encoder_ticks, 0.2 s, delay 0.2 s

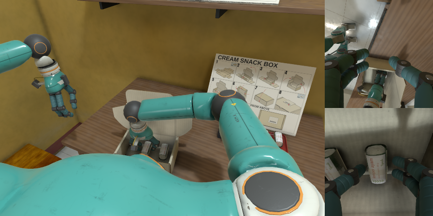R joints 90 21 -86 85 68 -77 4, 472 47 31, 24 -3 -97, 13 99 0, 43, tips 0 -30 146, 12 30 147, -12 29 147. L joints 83 82 -62 102 106 -89 -139, 447 301 231, -1 -14 -99, 100 0 -1, 32, tips 0 25 145, 12 -24 146, -12 -24 146. Torso joints 478. Base. Camera -119 -118 676, 80 12 -59, 12 -99 -4
3068,2283,1072,3012,2821,1177,2093,43,0,-30,146,12,30,147,-12,29,147,2994,2976,1345,3213,3255,1032,470,32,0,25,145,12,-24,146,-12,-24,146,478,0,0,2048

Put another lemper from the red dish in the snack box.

3115,2318,1116,3084,2865,1115,2117,42,0,-30,146,12,29,147,-12,29,147,2994,2976,1345,3213,3255,1032,470,32,0,25,145,12,-24,146,-12,-24,146,478,0,0,2048
